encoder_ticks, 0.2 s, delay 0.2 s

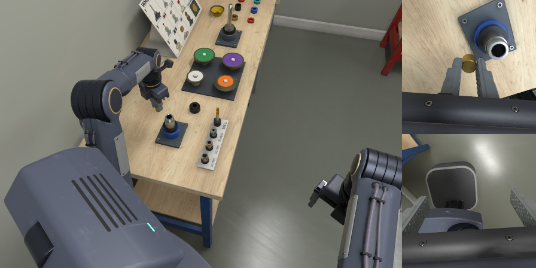R joints -6 9 16 85 -21 94 22, 401 -194 327, 0 0 -100, 0 -100 0, 110. L joints 16 21 -21 82 -10 67 -32, 422 493 150, 0 0 -100, 0 -100 0, 19. Torso joints 521. Base. Camera 15 -172 1030, 40 42 -81, 71 -71 -3
1982,2147,2234,3015,1809,3121,2299,110,2230,2286,1811,2982,1937,2806,1685,19,521,0,0,2048

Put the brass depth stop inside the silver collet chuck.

1982,2147,2234,3015,1809,3120,2299,110,2167,2273,1823,3021,1914,2804,1766,11,521,0,0,2048
